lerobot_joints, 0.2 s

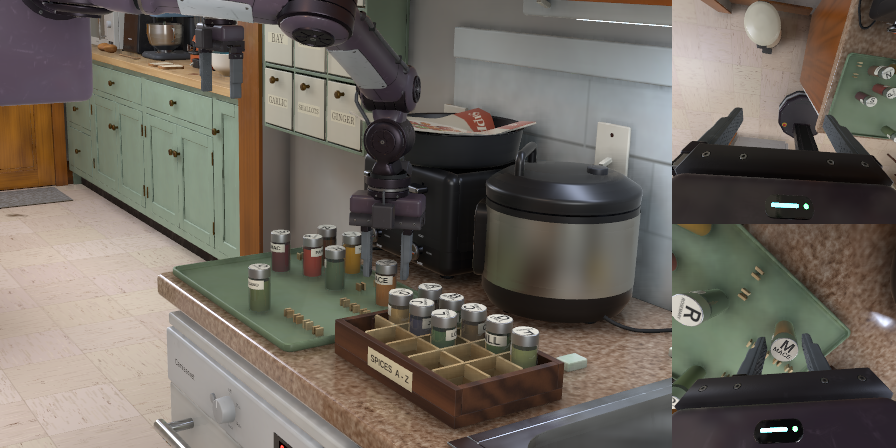R joints 84 41 -113 77 -62 1 85, 528 -276 64, 0 0 -100, 68 -74 0, 47. L joints 124 41 -127 98 -74 23 142, 510 242 291, 0 0 -100, 0 -100 0, 110. Torso joints 932. Base. Camera -370 -1468 527, 54 80 -25, 83 -55 1
{"right_j1.pos": 84.2, "right_j2.pos": 41.1, "right_j3.pos": -113.5, "right_j4.pos": 77.2, "right_j5.pos": -62.4, "right_j6.pos": 1.3, "right_j7.pos": 85.0, "right_grip.pos": 43, "left_j1.pos": 124.2, "left_j2.pos": 40.9, "left_j3.pos": -126.7, "left_j4.pos": 97.9, "left_j5.pos": -73.8, "left_j6.pos": 23.0, "left_j7.pos": 142.1, "left_grip.pos": 100, "t1.pos": 932.3, "forward.pos": 0.0, "left.pos": 0.0, "turn_left.pos": 0.0}

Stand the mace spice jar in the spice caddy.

{"right_j1.pos": 84.2, "right_j2.pos": 40.9, "right_j3.pos": -113.5, "right_j4.pos": 76.8, "right_j5.pos": -62.4, "right_j6.pos": 1.5, "right_j7.pos": 84.8, "right_grip.pos": 20, "left_j1.pos": 124.2, "left_j2.pos": 40.8, "left_j3.pos": -126.7, "left_j4.pos": 97.8, "left_j5.pos": -73.8, "left_j6.pos": 23.0, "left_j7.pos": 142.1, "left_grip.pos": 100, "t1.pos": 932.3, "forward.pos": 0.1, "left.pos": -0.1, "turn_left.pos": 0.0}
